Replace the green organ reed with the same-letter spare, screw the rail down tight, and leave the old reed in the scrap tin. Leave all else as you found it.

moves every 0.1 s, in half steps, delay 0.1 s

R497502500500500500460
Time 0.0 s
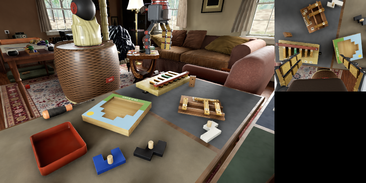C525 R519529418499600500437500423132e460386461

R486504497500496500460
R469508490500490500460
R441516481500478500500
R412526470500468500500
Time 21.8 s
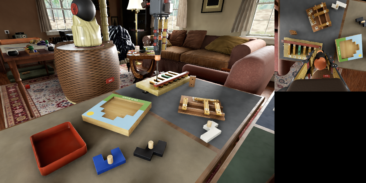C525 R521524424500600500431500428035e452389468

R490500501501626501500
R491500503501626501500
R493502504501624499500
R493502504501624499500
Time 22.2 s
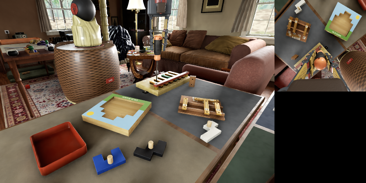C525 R520524424499600500400499508035e452389468

R493504504501626499500
R497506503500618500500
R497512503500574500500
R499516501500520500500
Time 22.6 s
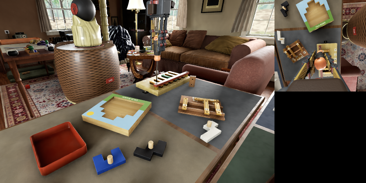C525 R519524425500600500443500582035e451389468

R499512499500456500500
R497508494497406500500
R497508494499380499500
R499508496497374500500
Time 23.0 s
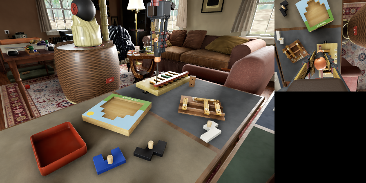C525 R520526425500600500428500569035e452389468

R502506496497372500500
R502506496497372500500
R501506499497372500500
R501506499497374500500
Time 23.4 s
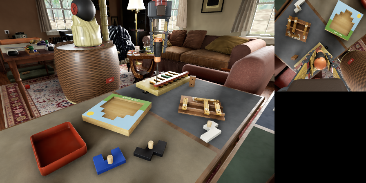C525 R521526424500600501401500487035e453389467

R500506500497374500500
R501506501499372499500
R500508503496372498500
R501508504496372498500
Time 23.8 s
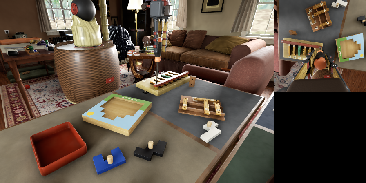C525 R521526424500600501448501415035e454389467

R500508503497372500500
R500508503499374499500
R497508503499374499500
R494506505497372497500
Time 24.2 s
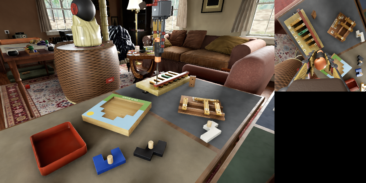C525 R522526425499600501534501406035e455389467

R494508505497372497500
R494508505497372497500
R493508504499374499500
R491508503499374499500
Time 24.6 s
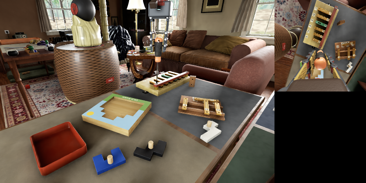C525 R522526426499600500595501468035e454389468

R492508500499372499500
R492508500499380499500
R493508501499422499500
hold
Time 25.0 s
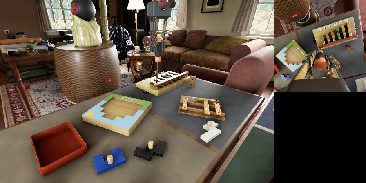C525 R521526426499600500585500552035e453389468

hold
hold
R496498498
R496490498500506497500
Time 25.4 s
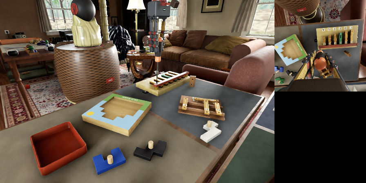C525 R521526426499600500578500563035e453389468

R497486500501548499500
R500490500500594500500
R503496500500620500500
R504500499500624500500
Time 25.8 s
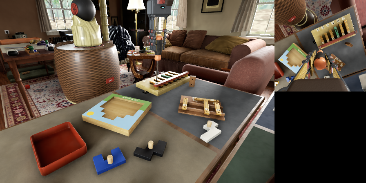C525 R521524426500600500597500524035e452388469

R503500497501624499500
R502500496501624499500
R500500494501626499500
R497500494500626500500
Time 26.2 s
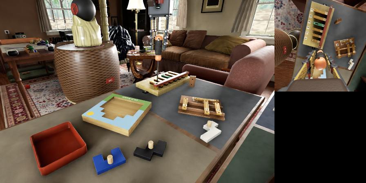C525 R522524426500600500580500440035e453388468

R497500494500624500500
R496500496500624500500
R495500494501626499500
R493500495501626499500
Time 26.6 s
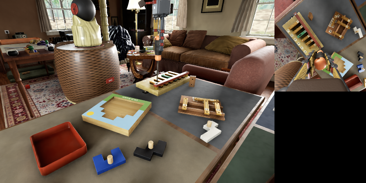C525 R522524425500600499503499400035e453388468

R493500495501624499500
R492500497501624499500
R492500500501626499500
R492500500503626500500
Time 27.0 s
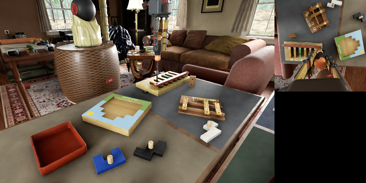C525 R521524424500600500424500435035e453388468

R493500501503624500500
R493500501500624500500
R491500503500624500500
R493502504501626499500
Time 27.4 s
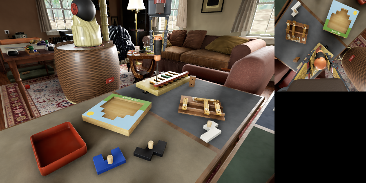C525 R520524424500600500402500519035e453388468

R494504505501626499500
R496508504500616500500
R496512504500574500500
R496516501501522499500
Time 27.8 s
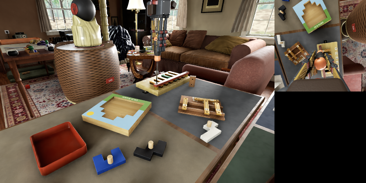C525 R519525425500600500449500586035e452388468

R497512497500456500500
R497510494499406501500
R499510496497380500500
R499510496497374500500
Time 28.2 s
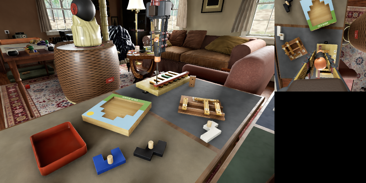C525 R520526425500600501421500561035e453388467

R500510497497372500500
R502510496497372500500
R500510497497372500500
R501510499497372500500e503508500
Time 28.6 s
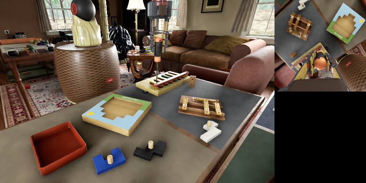C525 R521526424500600501403500476035e454388466

R501510501497372500500
R501510501496372498500
R500510503497372497500
R500510503499374499500
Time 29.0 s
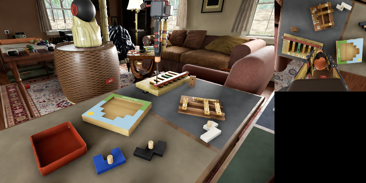C525 R522526424500600501458500409035e454389467

R500510503497374500500
R498510504497372500500
R497510506497372497500
R494510505497372497500
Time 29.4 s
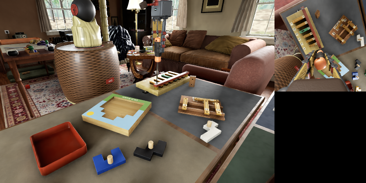C525 R522525425499600501545501410035e455389467

R494510505499372499500
R494510503499372499500
R494510503499374499500
R491510503499374499500
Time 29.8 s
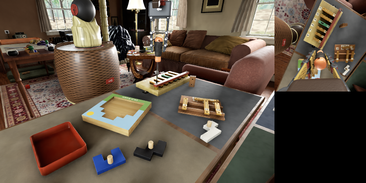C525 R522525426499600500598501479035e454389467

R491510503499372499500
R490508501499380499500
R492498500499422499500
R494490500500476497500
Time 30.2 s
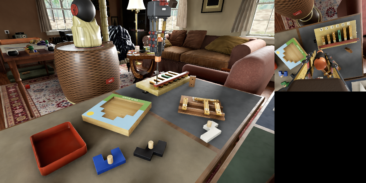C525 R521525426499600500581500559035e454388468

R499486501501542499500
R500490500500594500500
R501496499500620500500
R503500497500624500500
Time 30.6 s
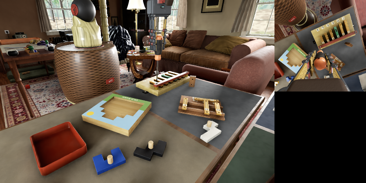C525 R521524426500600500597500524035e452388469

R503500497501624499500
R502500496501624499500
R500498494501626499500
R497498494500626500500
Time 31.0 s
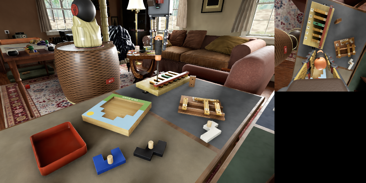C525 R522524426500600500580500440035e453388468

R497500494500626500500
R497500494501624499500
R496500496501624499500
R493500495501624499500
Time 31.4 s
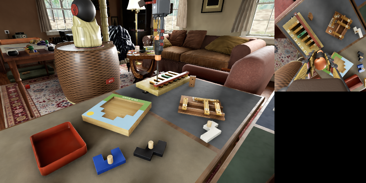C525 R522523425500600500503500400035e453388468

R493500495500626500500
R492500497501626499500
R493500498503624500500
R492500500501624499500
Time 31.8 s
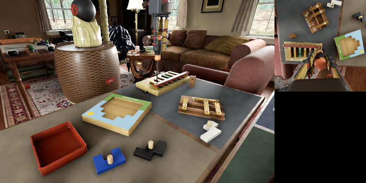C525 R521524424500600500424500436035e453388468

R493500501500626500500
R491500503501626499500
R493500504501624499500
R494502503501624499500
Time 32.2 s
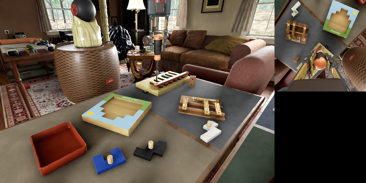C525 R520524424500600500402500519035e452387468

R496504504501624499500
R496508504501618499500
R496512504500576500500
R496516501500530500500
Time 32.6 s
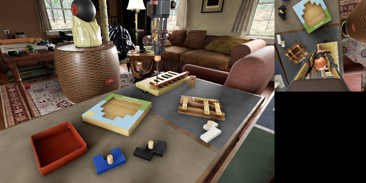C525 R520525425500600500449500586035e452387468

R496512498
hold
R497510500
hold
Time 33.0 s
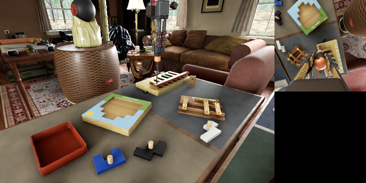C525 R519525425500600500454500589035e453388467

R497510500499490501500
R497510497500450500500
R496512496499404499500
R496512496499380499500
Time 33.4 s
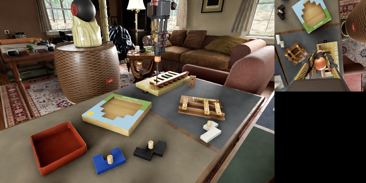C525 R520525425500600501435499576035e453388467

R499512496497374500500
R500512497497372500500
R500512497497372500500
R500512497497372500500
